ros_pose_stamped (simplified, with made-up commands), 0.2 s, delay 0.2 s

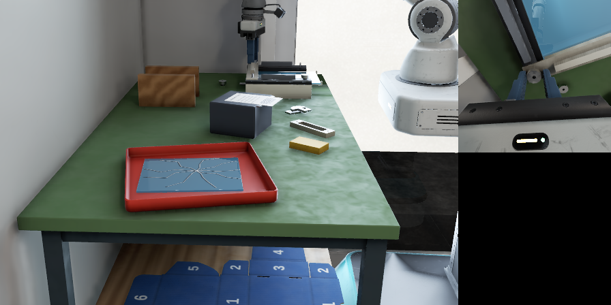R 538 -235 75, -1 0 -100, 23 97 0, 28. Base. Camera 435 1506 402, 9 -93 -34, -99 -10 0
pose: {position: {x: 0.5377, y: -0.2347, z: 0.0754}, orientation: {x: -0.116, y: -0.993, z: 0.001, w: 0.004}}
gripper: {position: 0.0285}
base: {forward: 0.0000, left: 0.0000, turn_left: 0.000}

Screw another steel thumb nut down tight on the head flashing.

pose: {position: {x: 0.5376, y: -0.2349, z: 0.0754}, orientation: {x: 0.363, y: -0.932, z: -0.002, w: 0.002}}
base: {forward: 0.0001, left: 0.0000, turn_left: 0.000}
